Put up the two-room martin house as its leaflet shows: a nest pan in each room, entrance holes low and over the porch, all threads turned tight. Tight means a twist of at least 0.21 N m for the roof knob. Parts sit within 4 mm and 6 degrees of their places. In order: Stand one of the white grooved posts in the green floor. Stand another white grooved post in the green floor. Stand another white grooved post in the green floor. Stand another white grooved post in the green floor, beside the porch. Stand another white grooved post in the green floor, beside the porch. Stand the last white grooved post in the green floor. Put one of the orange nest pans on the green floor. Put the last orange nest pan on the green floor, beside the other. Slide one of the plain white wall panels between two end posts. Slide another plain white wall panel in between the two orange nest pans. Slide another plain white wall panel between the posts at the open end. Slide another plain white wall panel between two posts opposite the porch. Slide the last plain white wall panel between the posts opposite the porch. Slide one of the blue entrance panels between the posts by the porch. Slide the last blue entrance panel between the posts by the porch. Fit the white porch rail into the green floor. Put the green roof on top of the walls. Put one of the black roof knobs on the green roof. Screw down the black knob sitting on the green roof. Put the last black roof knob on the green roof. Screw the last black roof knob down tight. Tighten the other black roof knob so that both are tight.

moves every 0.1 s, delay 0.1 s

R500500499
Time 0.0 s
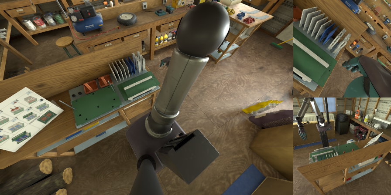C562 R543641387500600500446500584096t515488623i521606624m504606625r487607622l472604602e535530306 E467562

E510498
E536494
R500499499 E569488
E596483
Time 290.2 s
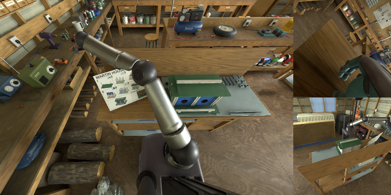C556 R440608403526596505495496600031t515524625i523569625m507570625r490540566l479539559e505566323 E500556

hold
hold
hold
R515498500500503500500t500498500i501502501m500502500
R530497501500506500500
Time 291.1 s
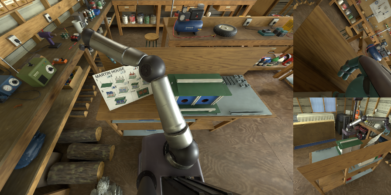C556 R454606404526596503505496600034t515522625i524572625m507571625r490540566l479539559e514559322 E500556

R570492504499515500500e538481496
R570494504499515500500e536484495
R570496504499515500500e533485493
R570501504499514499500e531487493
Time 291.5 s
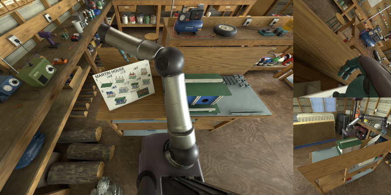C556 R477603406526597497522497597035t515522625i523572625m507571625r490540566l479539559e527551321 E500556

R570506504499515499500e529489493
R569511505499515500500e527492495
R568517505500515500500e525495496
R566522504500514500500e523498498
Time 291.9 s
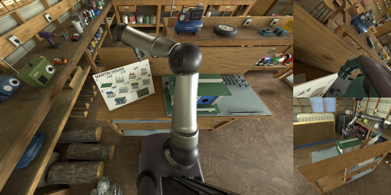C556 R501605408525596492539498592035t515522625i523572625m507571625r490540566l479539559e538547318 E500556

R565526504499514500500e522500500
R564528504499514500500e520502503
R564529504499515500500e519504505
R563530504500515500500e519506507
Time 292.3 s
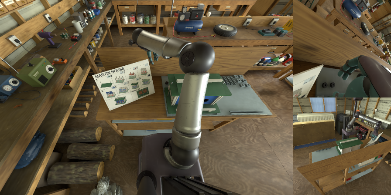C556 R523614409523596487554499584035t515522625i523572625m507571625r490540566l479539559e546546317 E500556

R561533503500515500500e518509509
R558537503500514500500
R550546503499514500500
R541552503499514500500
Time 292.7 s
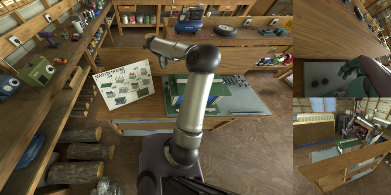C556 R544625411520596482568499573035t515522625i523572625m507571625r490540566l479539559e552549320 E500556

R527561502500514500500
R516564500500515500500e501532529
R507565499500514500500e498536530
R503561499500513500500e496537528
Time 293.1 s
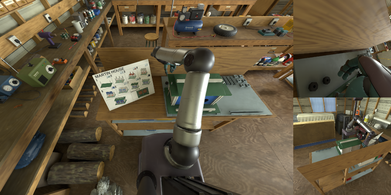C556 R555645411517596478580500560035t515522625i523572625m507571625r490540566l479539559e554557328 E500556

R501551499500510500500e494531522
R500537499500506500500e495524516
R500521499500503500500e498514509
hold
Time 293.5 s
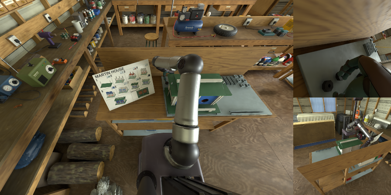C556 R556664411513596476587500549035t515522625i523572625m507571625r490540566l479539559e553568336 E500556

hold
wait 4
R500500499
hold
hold
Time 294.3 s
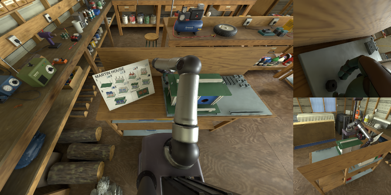C556 R556667411513596476587500548035t515522625i523572625m507571625r490540566l479539559e552569337 E500556

R500506499500501500500
R500514499500502500500
R500520499
R500520499
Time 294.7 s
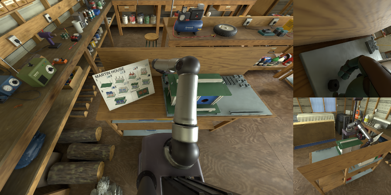C556 R555669412513596476588500548035t515522625i523572625m507571625r490540566l479539559e552571338 E500556

R500513499
hold
hold
hold
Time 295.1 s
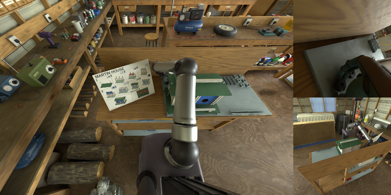C556 R555674411513596475588500547035t515522625i523572625m507571625r490540566l479539559e551574339 E500556

Rt500507500i500496500m500495500
hold
Rt500506500i500495500m500495500
Ri500495500m500494500
Rt500500499i500495500m500499500
